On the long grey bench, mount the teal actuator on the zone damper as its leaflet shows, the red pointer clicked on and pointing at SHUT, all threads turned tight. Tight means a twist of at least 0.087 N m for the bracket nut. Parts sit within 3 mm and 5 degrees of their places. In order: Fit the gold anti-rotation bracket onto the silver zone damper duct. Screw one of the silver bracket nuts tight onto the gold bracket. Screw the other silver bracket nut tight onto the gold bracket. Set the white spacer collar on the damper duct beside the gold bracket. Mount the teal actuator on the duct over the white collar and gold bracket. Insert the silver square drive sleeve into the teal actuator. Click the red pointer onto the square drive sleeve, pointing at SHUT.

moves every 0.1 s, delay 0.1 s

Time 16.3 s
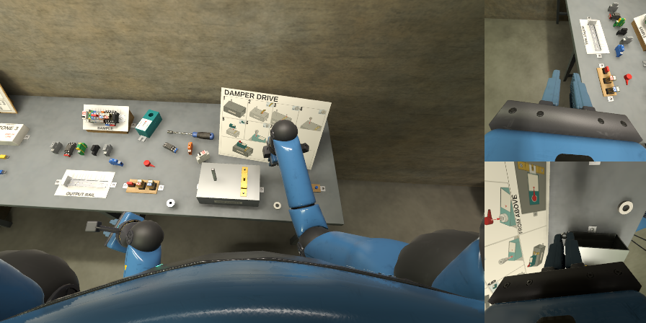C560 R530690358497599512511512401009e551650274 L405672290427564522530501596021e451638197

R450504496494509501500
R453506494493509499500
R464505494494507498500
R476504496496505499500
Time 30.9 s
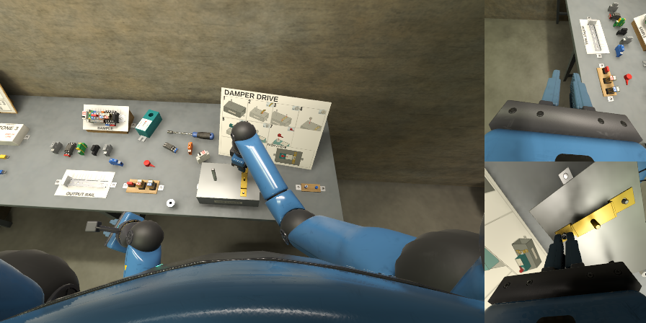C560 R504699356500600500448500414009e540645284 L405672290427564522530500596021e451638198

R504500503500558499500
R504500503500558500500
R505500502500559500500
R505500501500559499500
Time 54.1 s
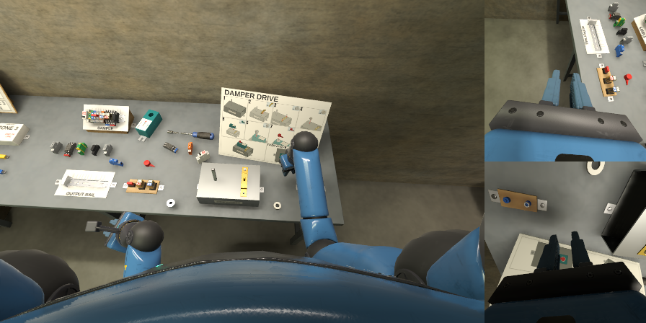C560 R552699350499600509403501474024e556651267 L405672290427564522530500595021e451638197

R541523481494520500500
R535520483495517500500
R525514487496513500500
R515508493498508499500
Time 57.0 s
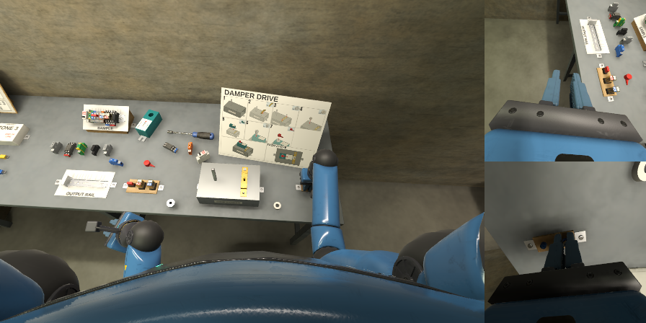C560 R570715341500600500400500506009e558652262 L405672290427564522530501596021e451638197

R470471495503479499500
R460473493504472499500
R454475493504468500500
R453477492504467500500
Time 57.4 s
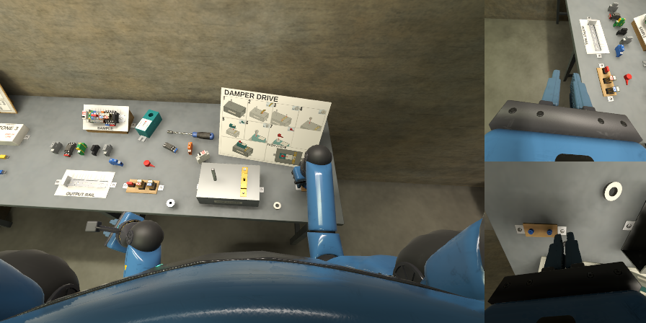C560 R558703340501600505402502478009e557653257 L405672290427564522530501596021e451638197

R453477493504467499500
R452477493504467499500
R452478492504466500500
R452484491503466499500
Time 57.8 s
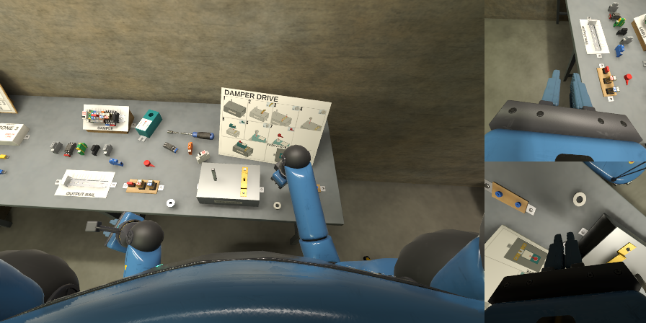C560 R537692336498599512425507434009e556653254 L405672290427564522530501596021e451638198

R452491491500466498500
R454502491496467497500
R458511491493469496500
R468514493493477496500
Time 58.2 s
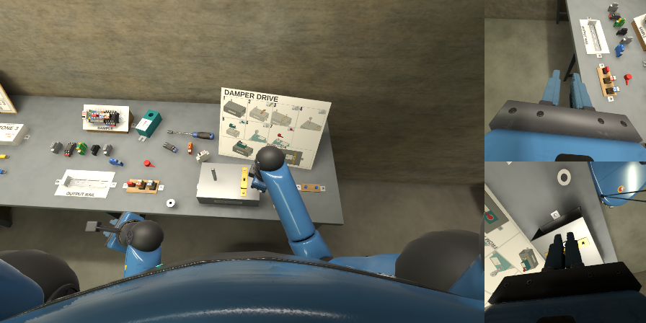C560 R517688332496599510468508405009e553653258 L405672291427564522530500596021e451638198

R480512495494485496500
R491507497496492498500
R498502499
hold
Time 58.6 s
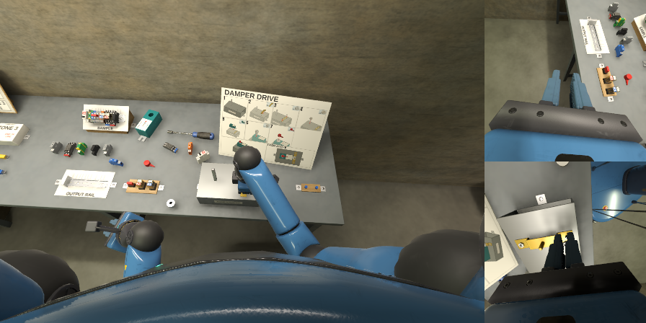C560 R507693330500600500494500400009e549652263 L405672290427564522530501596021e451638197

hold
R500506500
R500512500500501500500
R500511500
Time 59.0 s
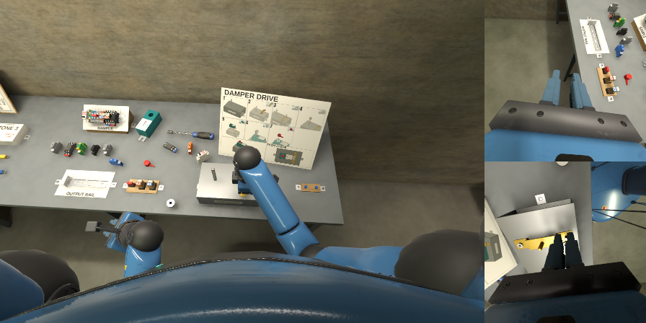C560 R507694330500600500494500400009e549652264 L405672290427564522530500596021e451638198

R500507499
R500505500
R500504500
hold
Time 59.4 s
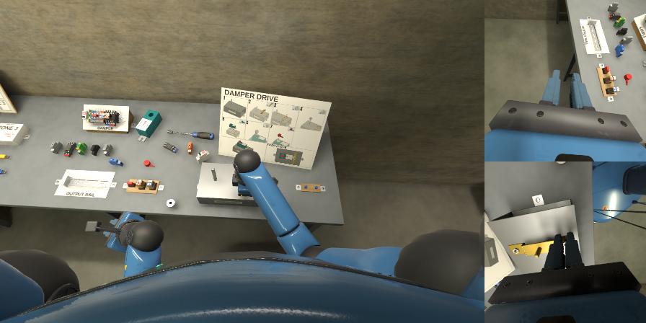C560 R507698330500600500493500400009e549652263 L405672290427564522530501596021e451638197

hold
hold
R500502498500525500500
R499502497500550500500
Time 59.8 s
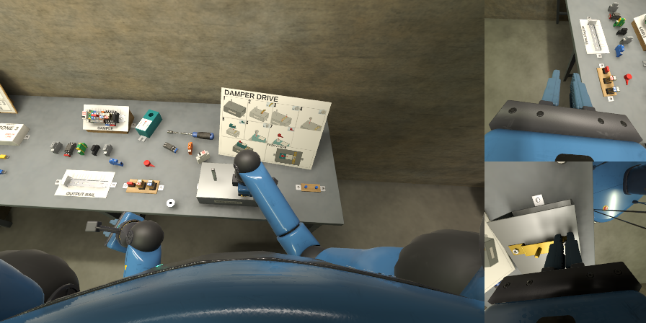C560 R507698330500600500488500401009e549652263 L405672290427564522530500596021e451638198

R498502497500558500500
R497502497499559500500
R497502498499560500500
R496502499500560500500
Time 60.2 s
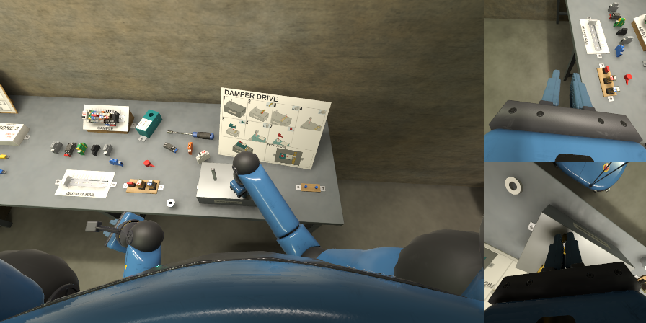C560 R506699328500600500416500445009e549652263 L405672291427564522530500596021e451638198

R496502500500559500500
R496502501500559500500
R496502502500560500500
R497502503500560500500
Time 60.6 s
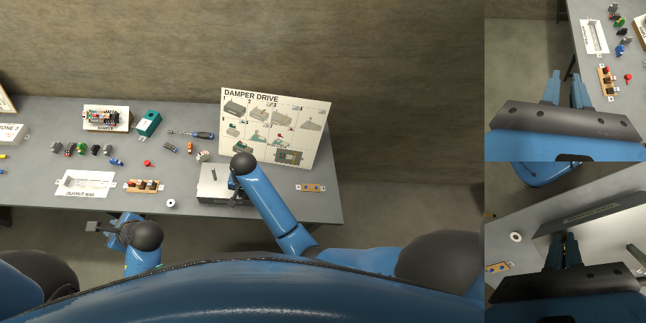C560 R504699328500600500405500531009e549652263 L405672291427564522530500596021e451638198

R497502503500559500500
R498502504500559500500
R499502504500559500500
R500502504500556500510
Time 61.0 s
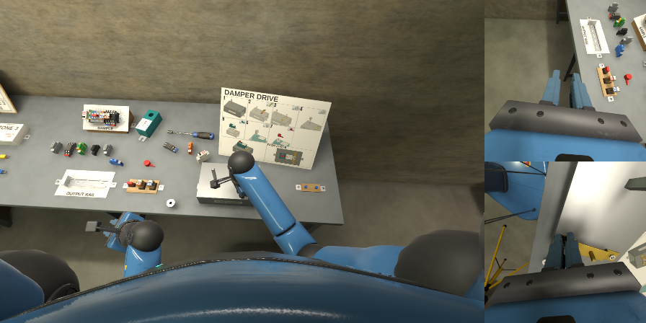C560 R503699329500600500465500594009e548651264 L405672290427564522530500596021e451638198

R500502503500535500505
R501502501500512500500
hold
R500501501500496500500
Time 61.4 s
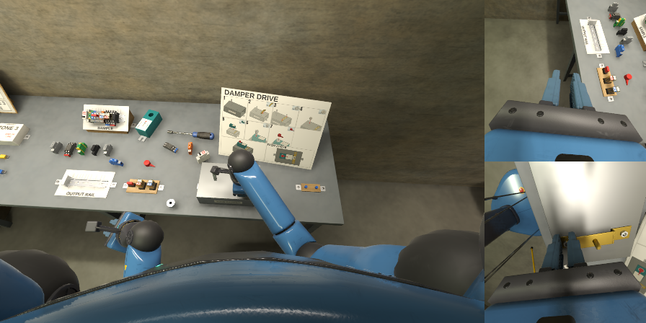C560 R503699330500600500506500600014e547651265 L405672291427564522530500596021e451638198

R500500499500476500500
R500500498501454501500
R500500498501443501500
R499500497500440501500
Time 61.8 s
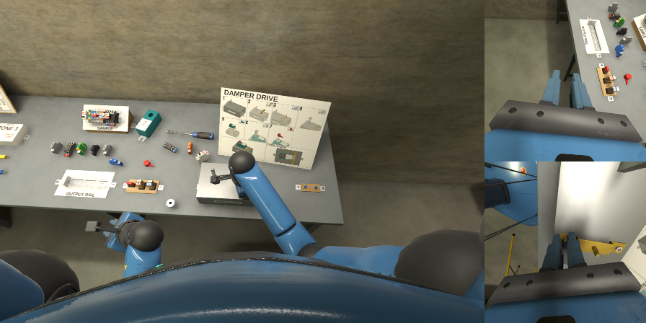C560 R503699329500600500462500592014e548652264 L404671290427564522530501596021e451638198

R497500496499439501500
R498501496499437500500
R499501495499437500500
R502500497500439500500
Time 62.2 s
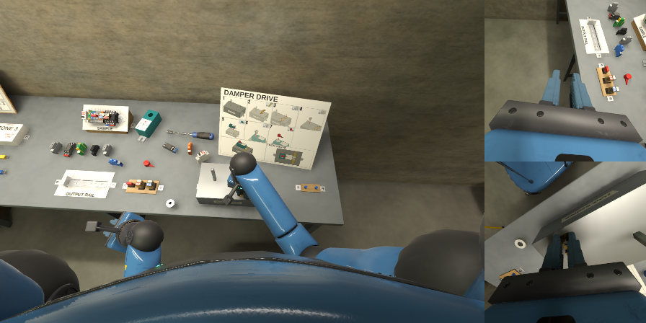C560 R504700328500600500404500527014e549652262 L405672290427564522530501596021e451638197

R505499500500440501500
R505500502500441501500
R504500503500441500500
R503500504500441500500
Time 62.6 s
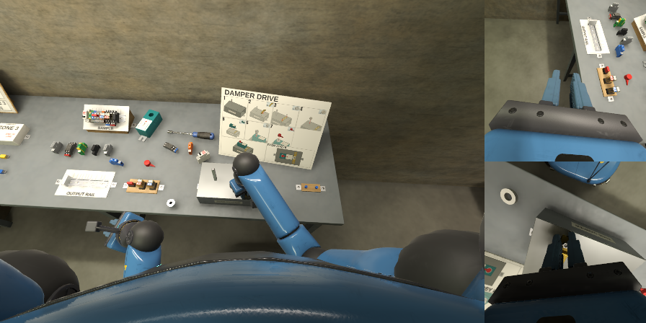C560 R506700328500600500420500441014e549652262 L405672291427564522530500596021e451638198

R502500504500441500500
R499499505500445500500
R498499504500466500500
R499500502501488500486
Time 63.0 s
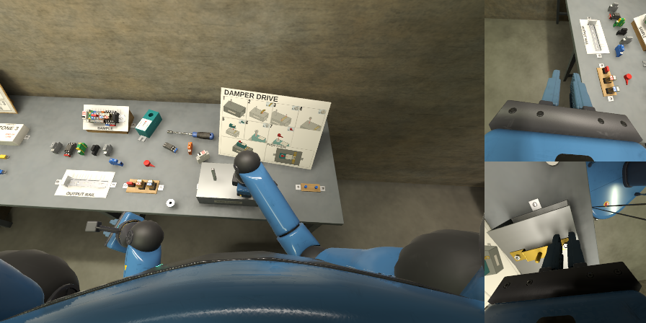C560 R507699330500600500489500401014e549652263 L405672291427564522530500596021e451638198

hold
hold
hold
hold
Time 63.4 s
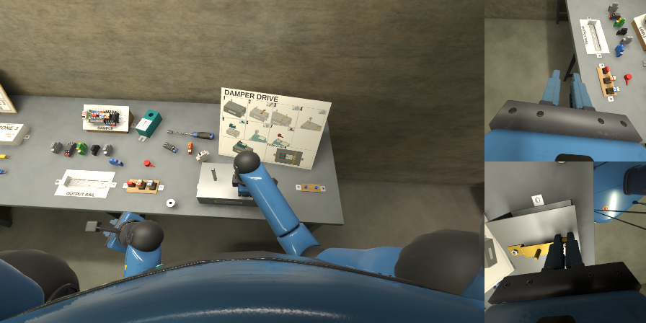C560 R507699330500600500494500400009e549652263 L405672290427564522530501596021e451638198

hold
R499500499500525500500
R499500497500550500500
R498500497500559500500
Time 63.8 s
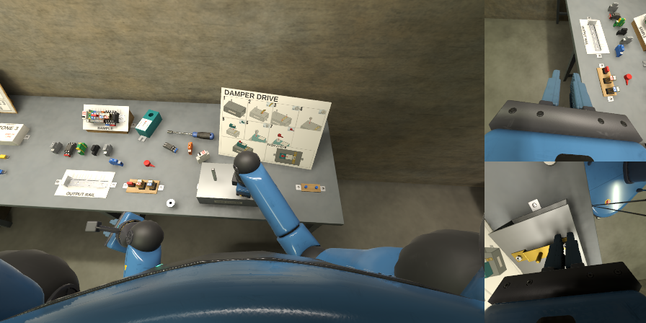C560 R507699329500600500468500405009e549652263 L405672290427564522530500596021e451638198

R497500497500559500500
R497500498500558500500
R496500499500559500500
R496500500500559500500
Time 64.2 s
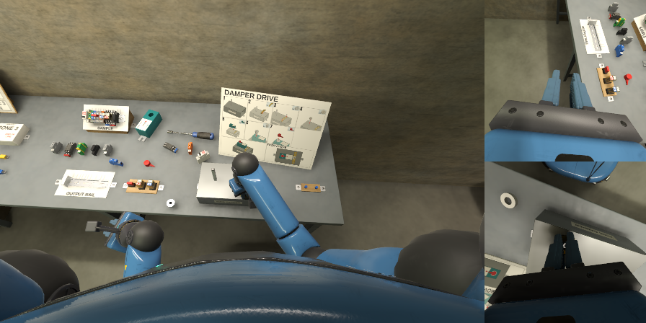C560 R505699328500600500406500466009e550652262 L405672290427564522530500596021e451638198

R496500501500559500500
R496500502500559500500
R497500502500559500500
R497500503500559500500
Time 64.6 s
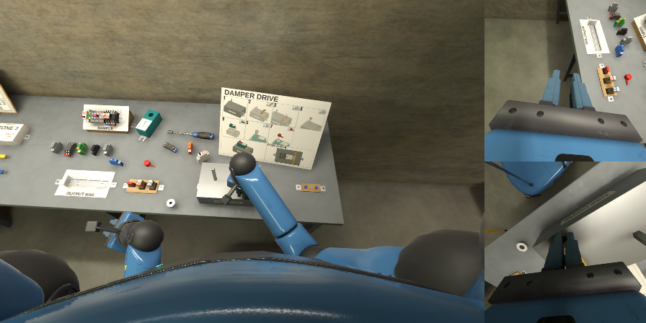C560 R504700328500600500415500552009e549652263 L405672290427564522530500596021e451638198

R498500504500559500500
R499500504501559500500
R500500504501554500510
R500500503500534500505
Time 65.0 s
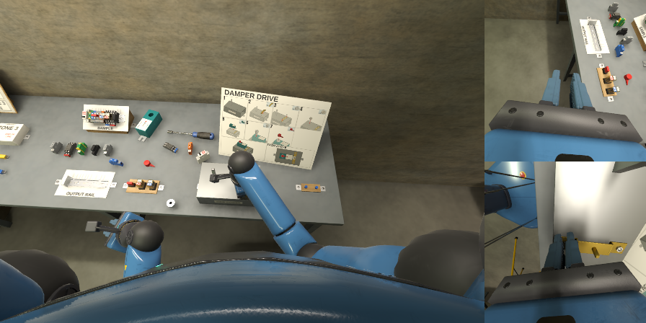C560 R503700329500600500487500599009e548651264 L405672290427564522530500596021e451638198

hold
hold
hold
hold
R501500500500496500500
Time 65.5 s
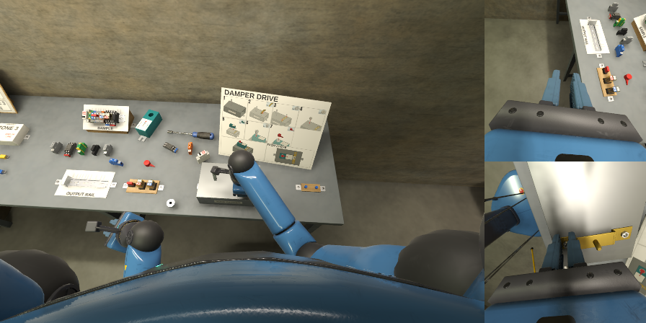C560 R502700330500600500507500600014e548651265 L405672290427564522530500596021e451638198

R501500499500475500500
R501500498500453500500
R500500498501443501500
R498499497500440501500
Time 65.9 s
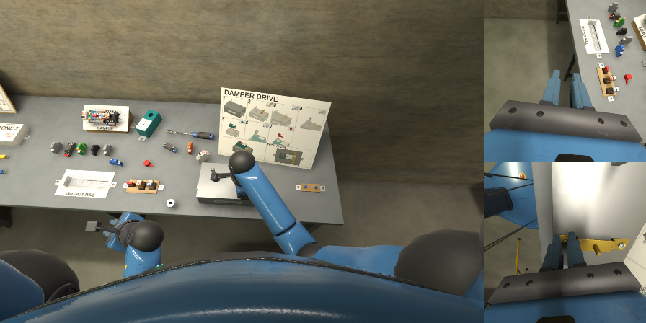C560 R503700329501600500471501596014e548651264 L405672290427564522530500596021e451638198

R497499496500439500500
R498499495500437500500
R499499495499437501500
R502500497499439500500
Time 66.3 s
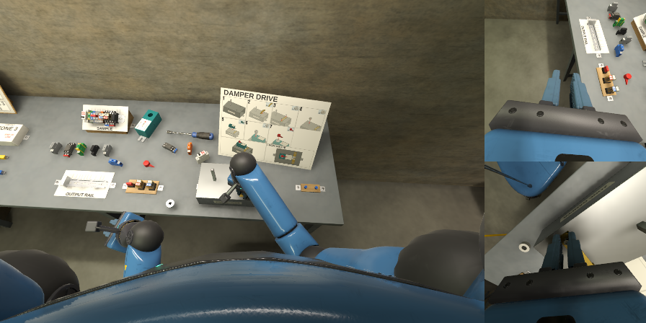C560 R504700328500600501408500538014e549652262 L404672290427564522530501596021e451638197

R505500500500440500500
R505500502500440501500
R504500503500441500500
R503500503500441500500
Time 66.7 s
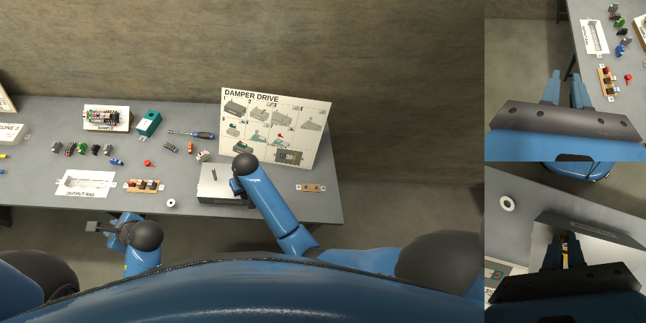C560 R506699328500600500414500450014e550652262 L405672291427564522530500596021e451638198

R502500503500441500500
R500500504500445500500
R499499504500466500500
R499499502500488500486
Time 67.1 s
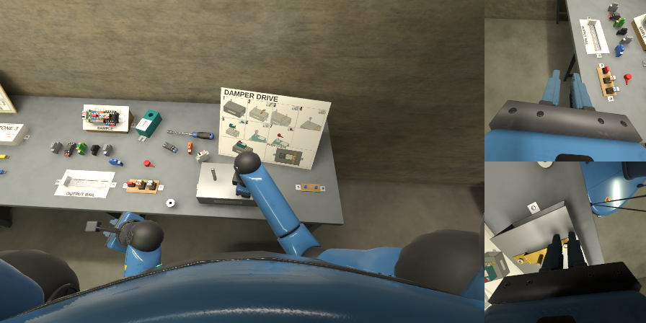C560 R507700329500600500483500401014e549652263 L405672291427564522530500596021e451638198

hold
R500500501
hold
hold
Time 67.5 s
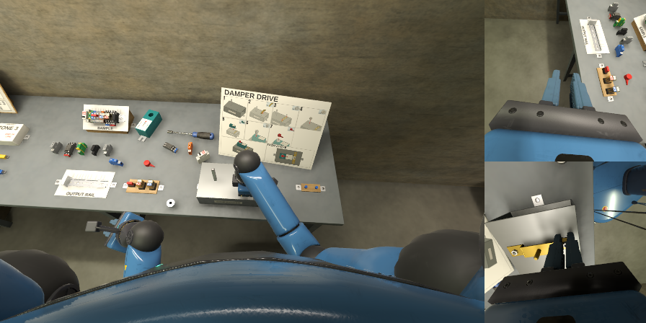C560 R507699330500600500494500400010e549652263 L405672290427564522530501596021e451638197

hold
R499500499500525500500
R499500497500550500500
R498500497500559500500
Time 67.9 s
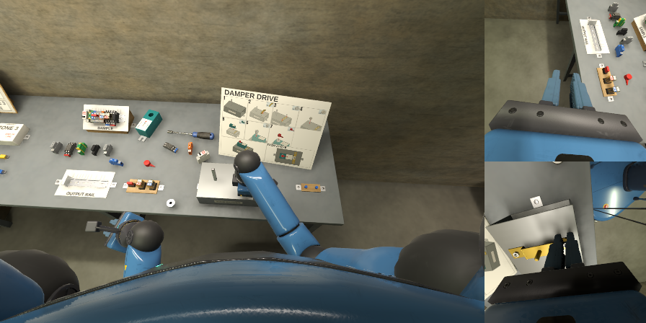C560 R507699329500600500479500402009e549652263 L405672290427564522530500596021e451638198

R497500497500560500500
R497500498500560500500
R496500499500559500500
R496500500500558499500
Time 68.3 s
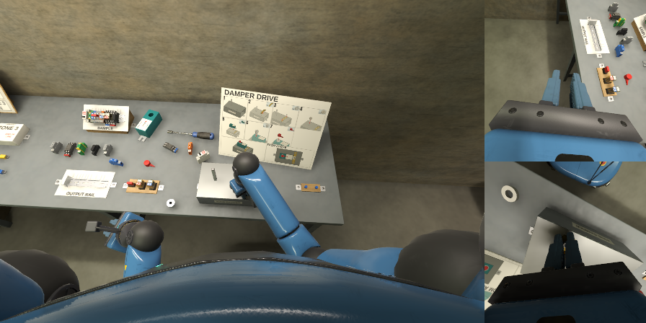C560 R506699328500600500410500456009e550652262 L405672290427564522530500596021e451638198

R496500501500559500500
R496500502500559500500
R497500503500559500500
R497500503500559500500
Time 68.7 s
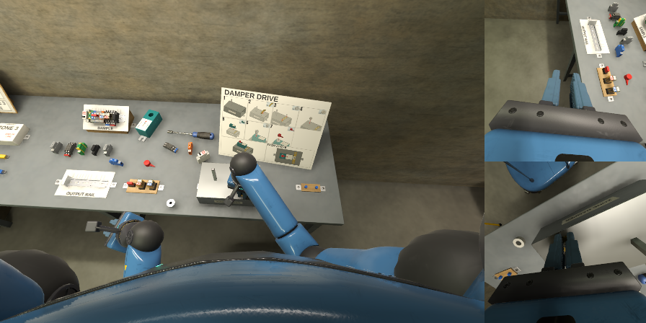C560 R504699328500600500410500543009e549652263 L405672290427564522530500596021e451638198

R498500504500559500500
R499500504500558500500
R500500504500554499510
R500500503500534499505
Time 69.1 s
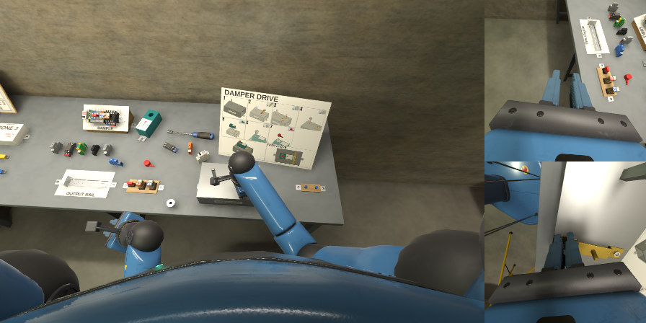C560 R503699329500600500477500597009e548651264 L405672290427564522530500596021e451638198

R501500501501512500500
hold
R500500500500500500500
hold
